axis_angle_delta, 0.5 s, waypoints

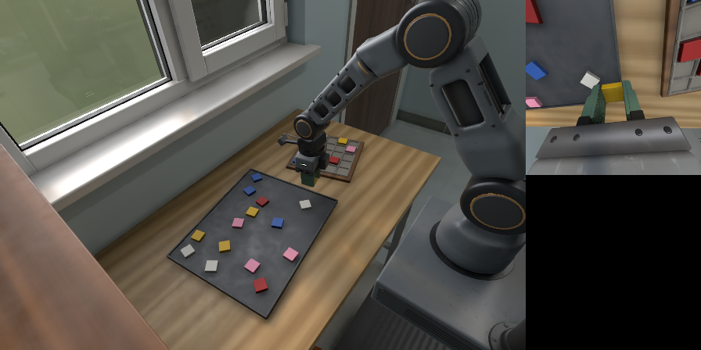R 471 4 80, -1 1 -100, 18 -98 -1, 29. Base. Camera 106 545 689, 54 -51 -67, -75 -66 -9

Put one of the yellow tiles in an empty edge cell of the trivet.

position: -1.2 -14.2 -0.7; rotation: -0.09 -0.10 0.99 4.5; gripper: 2.4
base: 0.0 0.0 0.0
